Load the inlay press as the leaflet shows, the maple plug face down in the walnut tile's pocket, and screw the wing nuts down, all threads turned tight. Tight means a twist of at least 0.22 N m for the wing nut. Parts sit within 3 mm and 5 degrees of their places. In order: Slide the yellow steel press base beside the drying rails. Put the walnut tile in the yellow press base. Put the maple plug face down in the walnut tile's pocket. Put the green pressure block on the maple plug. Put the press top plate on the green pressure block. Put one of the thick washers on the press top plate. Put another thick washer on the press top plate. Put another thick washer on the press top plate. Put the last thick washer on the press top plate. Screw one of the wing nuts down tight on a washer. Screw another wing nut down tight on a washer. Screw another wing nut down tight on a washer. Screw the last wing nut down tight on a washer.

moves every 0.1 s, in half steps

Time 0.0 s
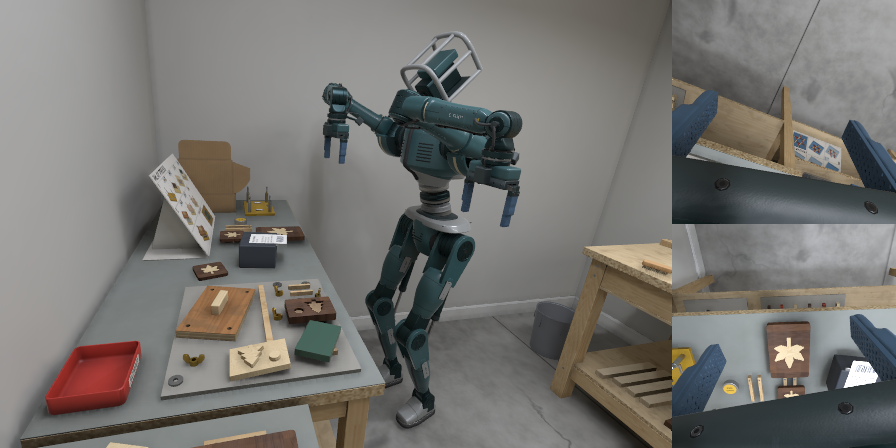C518 R501550580500600499544499410110e497494656 L592562459500600500545501411110e549501520

hold
B501501500
B503504499
B506508497
B509512495
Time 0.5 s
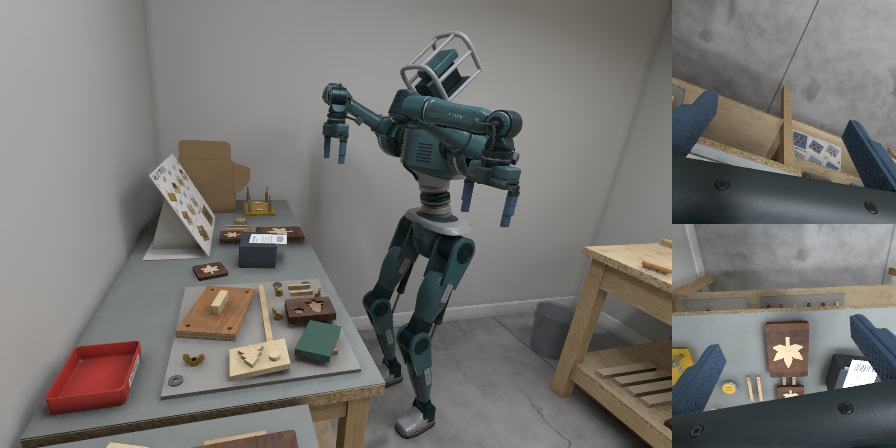C518 R501550579500600499544499410110e497494654 L592562458500600500545501410110e548501519

B512516494
B514520493
B516523492
B519526491
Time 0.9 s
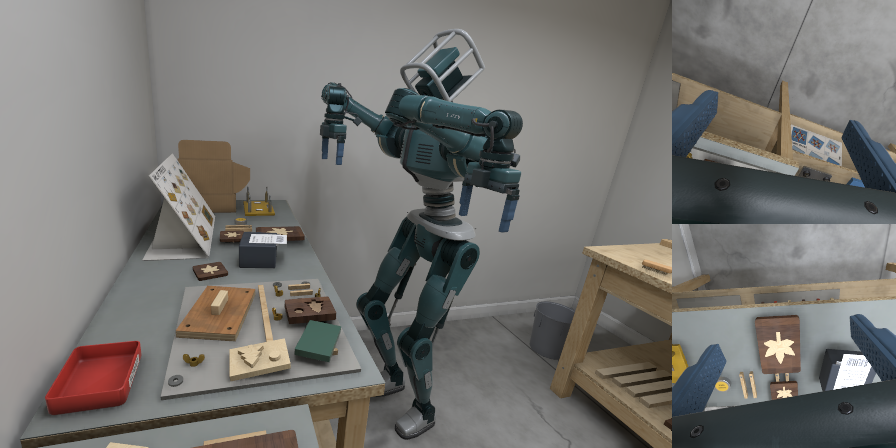C518 R498550571500600499542499409110e496494646 L586562447500600500543501409110e545501510

B521529490
B523531489
B525533488
B526535488
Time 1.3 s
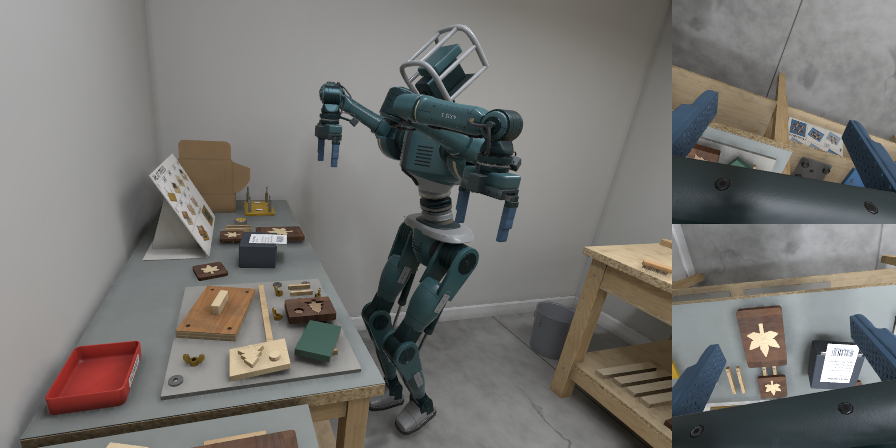C518 R495550559500600499539499408110e494494633 L579562433500600501540501408110e538501495

B527537487
B527537487
B528538487
B528538487
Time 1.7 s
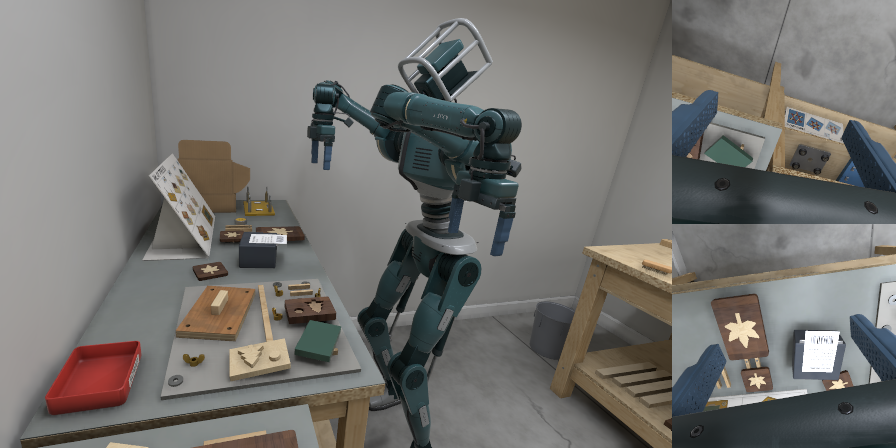C518 R489550542500600499535499406110e492494618 L568562412500600501536501407110e531501478

B528537487
B527536487
B526535487
B524534488
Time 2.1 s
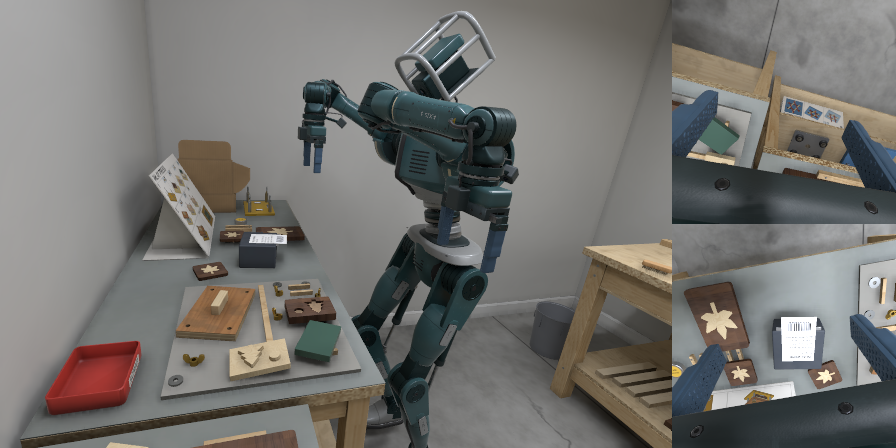C518 R483550527500600499531499405110e489494602 L556562394500600501532501405110e522501461

B523532489
B522529490
B520526490
B517523491
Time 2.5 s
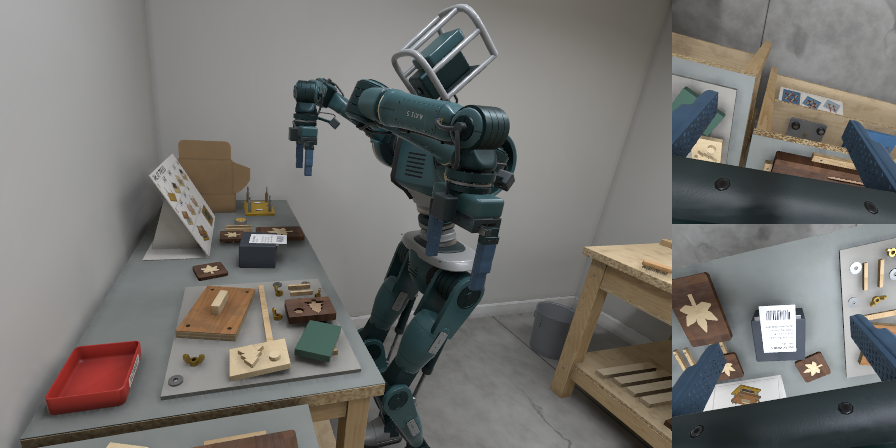C518 R477550515500600499528499404110e486494590 L547562380500600501529501404110e514501448

B514520493
B512517495
B509513496
B506509497
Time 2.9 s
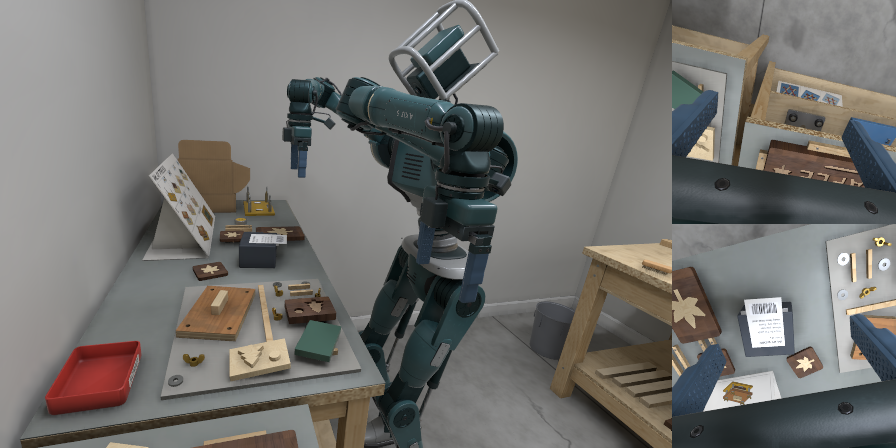C518 R474550508500600499526499404110e484494583 L541562371500600501527501404110e510501441

B504505498
hold
hold
hold
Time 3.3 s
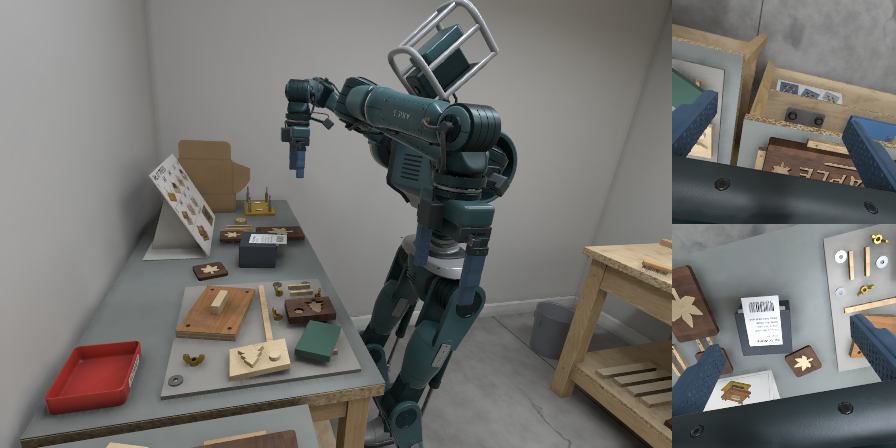C518 R473550507500600499526499403110e484494582 L540562370500600501527501404110e509501439

hold
hold
hold
hold
R490512534500508500485
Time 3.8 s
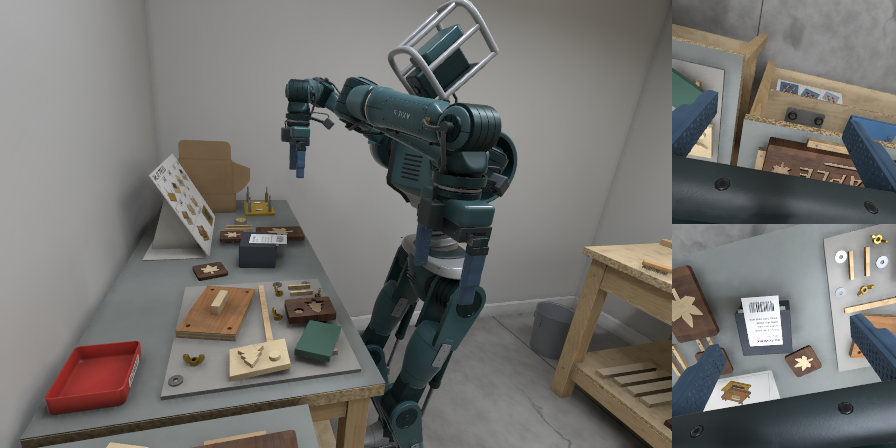C518 R474550507500600499526499403110e484494582 L540562370500600501527501404110e509501439

R479526568500518500470
R471536596500524500500
R467540610500528500466e531532592
R465542616502530500500e537536590
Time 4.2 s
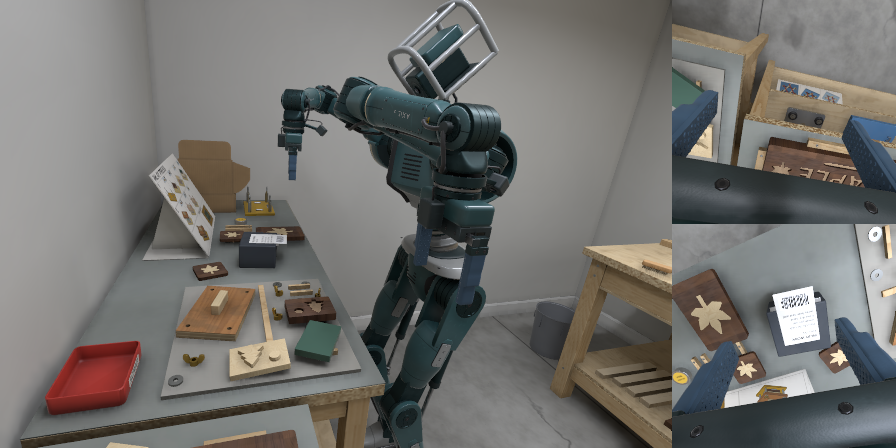C518 R468558526500600499509499400081e488500599 L540562370500600501527501404110e509501439

R465542616502532500469e543540588
R465542616502532500500
R465542618502530500474
R465544618502530500500
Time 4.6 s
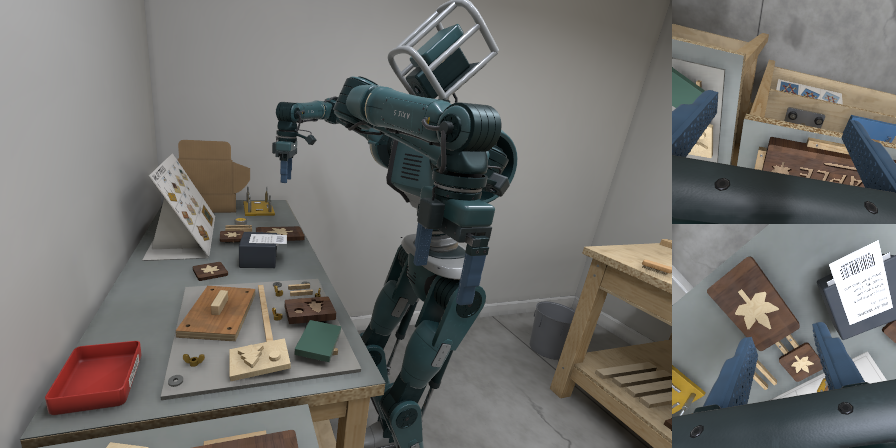C518 R460567552500600499486499401045e498510617 L540562370500600501527501404110e509501439

R463544616500532500500
R463542616502532500500
R465542618502530500500e542532536
R465542618502530500500e540524530
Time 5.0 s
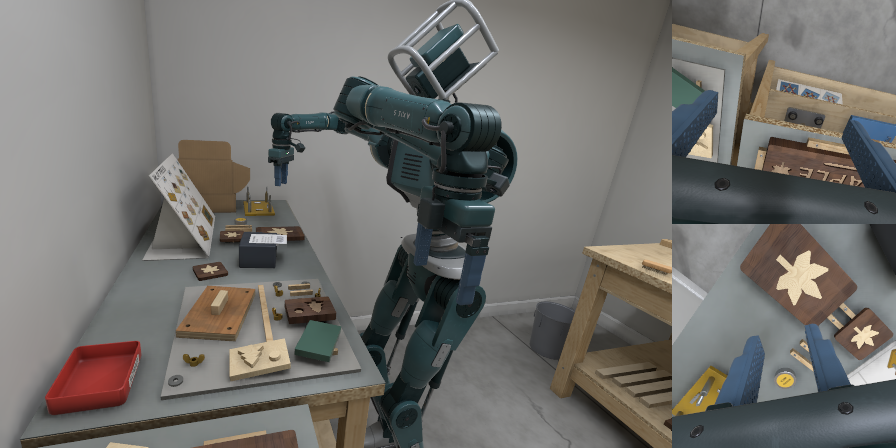C518 R453576577500600499463500407037e509519627 L540562370500600501527501404110e509501439

R463542616502530500500
R463542616502530500500
R463542616502530500500
R463542616502532502500
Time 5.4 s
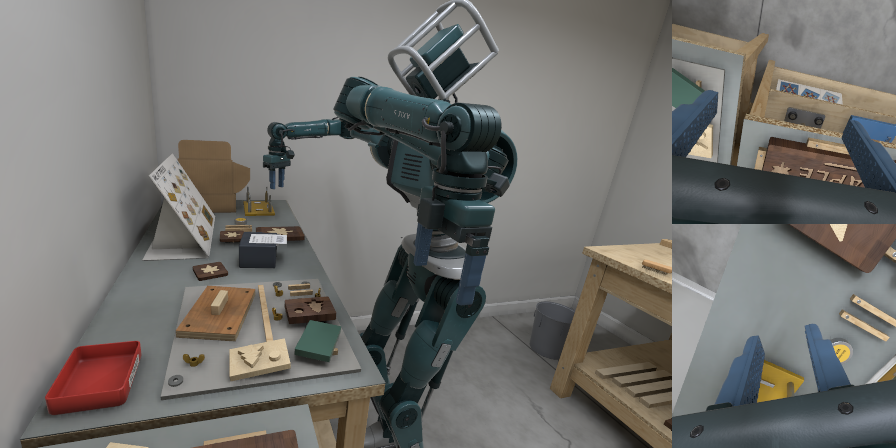C518 R446585600501600499445500417037e514524630 L540562370500600501527501404110e509501439

R463542616500532502500
R465540612500530502500
R465538602502526500500
R469532588502522500500
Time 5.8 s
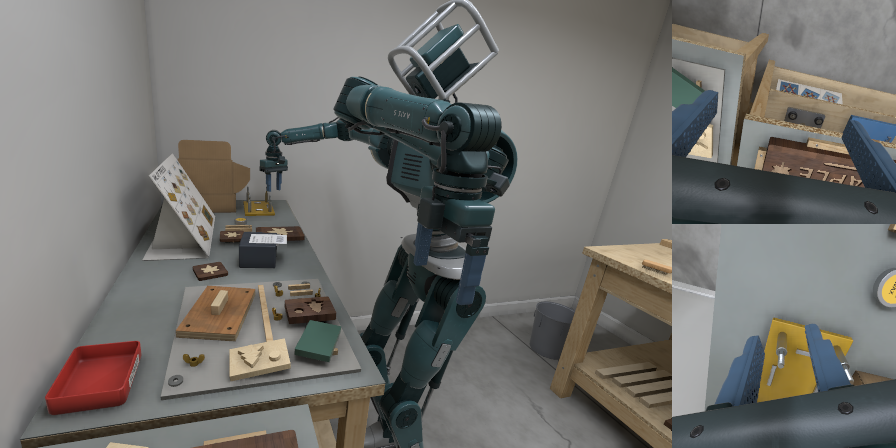C518 R438595628501600499426500433037e511526629 L540562370500600501527501404110e509501439

R475524568502518502500
R484512538502510502500
hold
hold
